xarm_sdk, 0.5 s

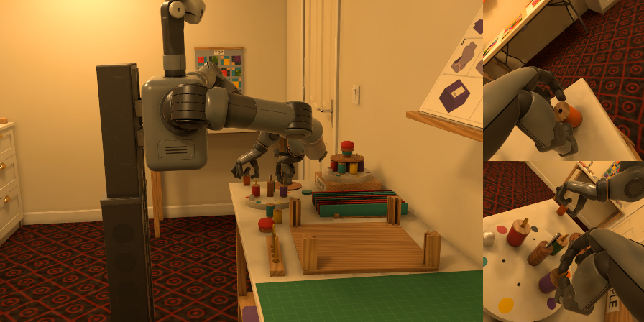R 422 286 71, 0 8 -100, -18 98 8, 0, tips 16 32 107, 24 51 109, 6 45 64, -14 43 56. L 313 549 26, 0 0 -100, 100 0 0, 22, tips 17 -20 108, 26 -72 109, 6 -44 74, -13 -40 66. Base. Camera 72 -1464 560, 11 97 -22, 99 -12 -2
right.set_servo_cartesian([422.0, 286.3, 70.9, 175.4, 1.0, -169.9])
right.set_gripper_position(0)
right.move_thumb(16.5, 32.3, 107.1)
right.move_index(24.3, 51.4, 109.3)
right.move_middle(5.6, 44.8, 63.7)
right.move_ring(-13.6, 43.2, 56.1)
left.set_servo_cartesian([312.7, 549.3, 26.3, 179.9, 0.0, 90.0])
left.set_gripper_position(193)
left.move_thumb(17.3, -19.8, 108.1)
left.move_index(26.3, -72.2, 108.9)
left.move_middle(5.6, -43.9, 74.5)
left.move_ring(-13.1, -39.9, 66.3)
base.move(0.0, 0.0, 0.0)

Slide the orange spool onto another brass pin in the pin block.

right.set_servo_cartesian([422.6, 254.1, 97.8, 175.7, 0.7, -165.0])
right.set_gripper_position(202)
right.move_thumb(17.5, 16.5, 109.0)
right.move_index(26.6, 72.2, 109.2)
right.move_middle(5.6, 44.8, 70.1)
right.move_ring(-13.6, 40.0, 62.4)
left.set_servo_cartesian([313.4, 548.7, 41.1, 179.9, -0.1, 90.0])
left.set_gripper_position(108)
left.move_thumb(17.4, -24.4, 107.9)
left.move_index(25.8, -62.3, 108.9)
left.move_middle(5.6, -43.9, 74.6)
left.move_ring(-13.3, -40.0, 65.6)
